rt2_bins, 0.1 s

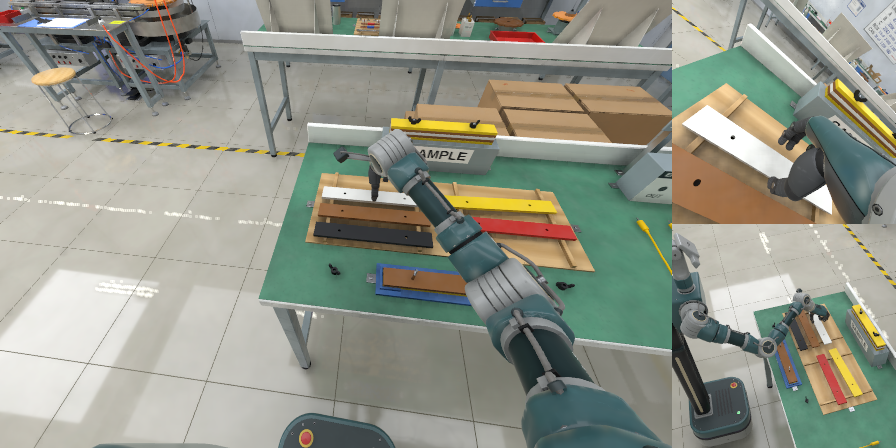R 690 -9 49, 0 0 -100, 100 4 0, 50, tips 15 14 125, 24 79 126, 6 79 125, -10 40 66, -21 39 60. Base. Camera 130 10 572, 62 10 -78, 16 -99 0

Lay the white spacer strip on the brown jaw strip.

0 128 127 122 128 127 126 122 128 128 128 128 128 128 128 128 128 128 128 128 128 128 128 128 128 128
